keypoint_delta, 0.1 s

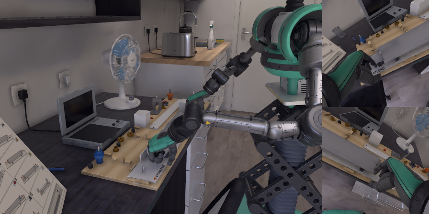R 150 462 1178, -6 98 -20, -94 1 33, 13, tips 15 27 124, 15 66 125, 7 44 75, -10 40 66, -22 38 59. L 8 461 787, 8 98 19, 94 -1 -34, 13, tips 15 -27 124, 15 -67 126, 6 -43 74, -10 -40 66, -21 -39 60. Base. Camera 511, 0 33 94, 100 0 0

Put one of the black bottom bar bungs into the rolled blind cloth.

R500500498495500502503500499t500500500i500500500m499500500r500500500l501500500 L501499501504500498496500501t500500500i500500500m500500500r500500500l500500500
